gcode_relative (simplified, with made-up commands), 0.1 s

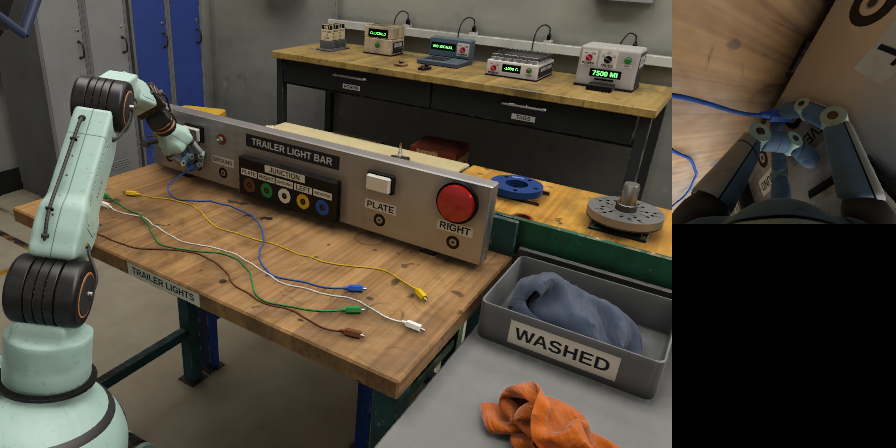R 615 342 914, 56 -1 -83, 83 -3 56, 18, tips 0 27 100, 12 -4 141, -11 -3 141. Base. Camera -488 -884 1485, 76 50 -42, 57 -82 4

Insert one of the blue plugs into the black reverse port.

G91 G1 X0.4 Y0.1 Z-0.1 A0.1 B-0.2 C0.2 S3.0
